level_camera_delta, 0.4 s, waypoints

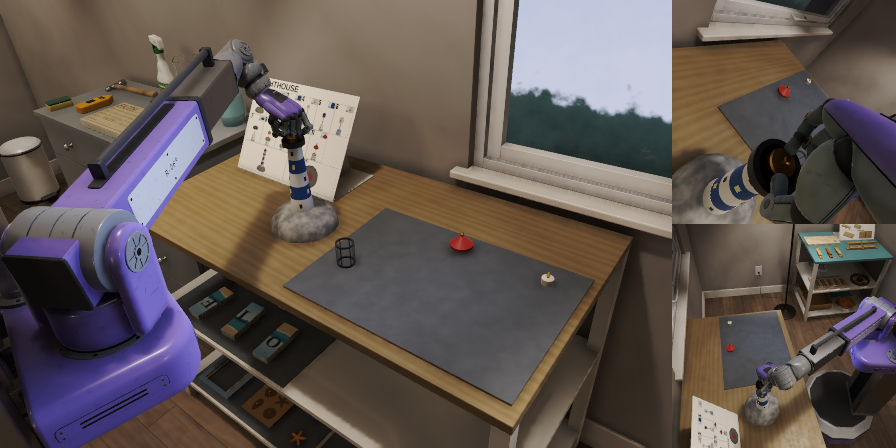R -151 518 1191, 0 100 1, 93 1 -38, 6, tips 17 27 105, 18 66 104, 7 31 73, -8 28 67, -17 31 58. Camera 1565, -5 54 84, 100 9 0

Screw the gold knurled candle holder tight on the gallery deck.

R500501501498513500494t501509496i501491497m500501497r500500496l500500500
